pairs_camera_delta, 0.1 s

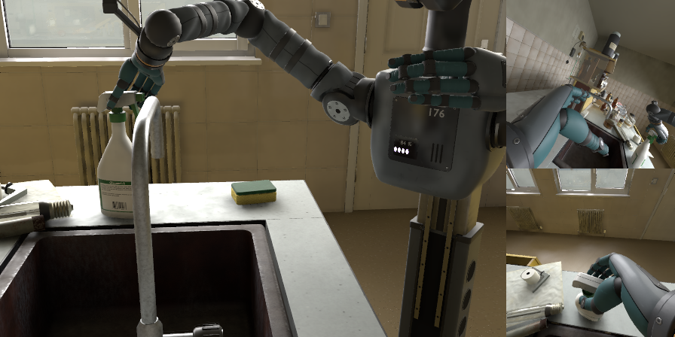R -274 -138 1057, -59 75 30, 7 -32 94, 46, tips 15 17 124, 21 77 125, 4 77 125, -13 78 122, -28 79 109. L 211 -118 697, -84 9 54, 54 13 83, 96, tips 15 12 123, 21 -106 124, 4 -106 125, -13 -107 122, -28 -104 102. Camera 1370, 1 -94 -33

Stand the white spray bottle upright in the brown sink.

R: position x=+0 y=+0 z=+0 rotation rx=+0.1 ry=-0.1 rz=-0.1 grip=-6 thumb thumb_x=+0 thumb_y=+3 thumb_z=+0 index index_x=+0 index_y=-4 index_z=+0 middle middle_x=+0 middle_y=-4 middle_z=+0 ring ring_x=+0 ring_y=-4 ring_z=+0 little little_x=+0 little_y=-5 little_z=+0 | L: position x=+0 y=+0 z=+0 rotation rx=+0.0 ry=+0.0 rz=+0.1
